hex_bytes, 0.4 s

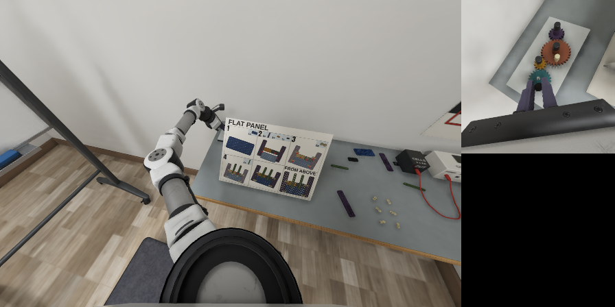R -32 602 706, 56 78 28, 44 0 -90, 15. Base. Camera 684, 0 76 65, 100 0 0

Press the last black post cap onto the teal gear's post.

8967F38D6800800800FFF800800800
